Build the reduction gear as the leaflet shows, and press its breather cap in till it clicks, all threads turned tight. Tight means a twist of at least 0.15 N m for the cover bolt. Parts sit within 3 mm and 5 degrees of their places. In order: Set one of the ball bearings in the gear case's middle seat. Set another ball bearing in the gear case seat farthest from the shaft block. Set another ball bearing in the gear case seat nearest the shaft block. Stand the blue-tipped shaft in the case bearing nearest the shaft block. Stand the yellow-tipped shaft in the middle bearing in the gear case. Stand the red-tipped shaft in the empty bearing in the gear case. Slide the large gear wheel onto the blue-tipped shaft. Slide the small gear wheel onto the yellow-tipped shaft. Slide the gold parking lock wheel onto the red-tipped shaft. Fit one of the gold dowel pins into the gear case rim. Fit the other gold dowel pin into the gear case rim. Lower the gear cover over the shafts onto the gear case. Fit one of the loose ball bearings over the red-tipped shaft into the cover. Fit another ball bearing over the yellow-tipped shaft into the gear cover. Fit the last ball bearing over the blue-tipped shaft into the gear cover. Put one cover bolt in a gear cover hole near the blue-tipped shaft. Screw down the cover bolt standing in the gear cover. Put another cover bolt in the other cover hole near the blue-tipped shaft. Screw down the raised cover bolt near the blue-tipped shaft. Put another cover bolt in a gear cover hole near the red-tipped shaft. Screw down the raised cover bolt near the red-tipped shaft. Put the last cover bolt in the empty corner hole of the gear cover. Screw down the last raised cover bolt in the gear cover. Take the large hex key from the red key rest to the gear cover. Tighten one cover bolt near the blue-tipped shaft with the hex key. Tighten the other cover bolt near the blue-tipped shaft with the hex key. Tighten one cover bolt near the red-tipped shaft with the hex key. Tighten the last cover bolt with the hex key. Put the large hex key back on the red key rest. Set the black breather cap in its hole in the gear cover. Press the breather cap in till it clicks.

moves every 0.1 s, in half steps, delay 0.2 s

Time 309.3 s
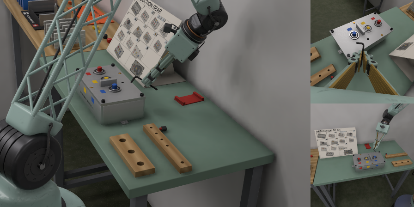C528 R500686651444580519522492597005e490536571

R450490476539434507500
R450488476540436509500
R449488477542438510500
R446488474543440512500
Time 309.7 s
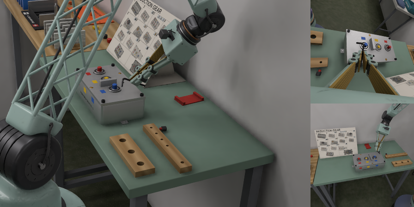C528 R490683646434574511474463589005e490537573

R445488472544442514500
R445492472540448514500
R447496476533458512500
R459504481526470510500
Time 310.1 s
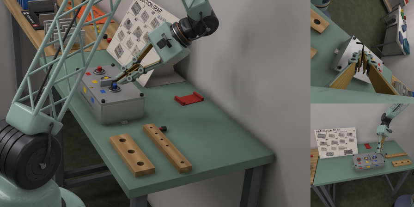C528 R476680639424565502444433549005e489538576

R472512487518480506500
R487516493508490504500
R495512497
R502506499
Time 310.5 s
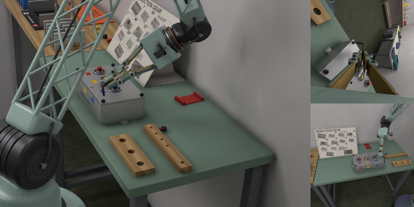C528 R469682636421562498441425529005e489539578

R500502500500500500500
hold
hold
R502506499499500496500
R500512497499498493500
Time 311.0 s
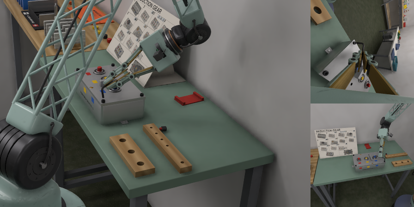C528 R469683636421561498441425528005e489540579

R499512498
R500508500
R498504501
R497504502
